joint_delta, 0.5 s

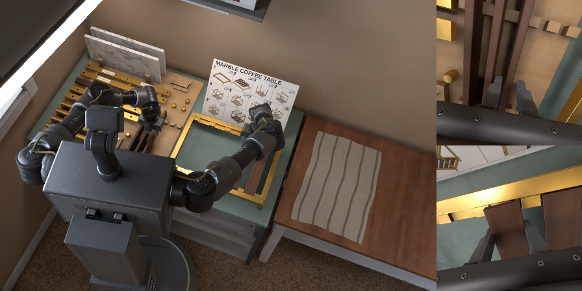R joints 76 38 -119 58 -45 13 -51, 580 -418 78, 5 12 -99, -19 -97 -13, 49. L joints 74 -6 -121 51 -58 5 -39, 554 38 69, -1 0 -100, -20 -98 0, 26. Torso joints 869. Base. Camera -461 -336 1849, 49 3 -87, 16 -99 5

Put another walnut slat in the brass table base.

R490488497474498521495490 L473483483448517511480474 B500500500
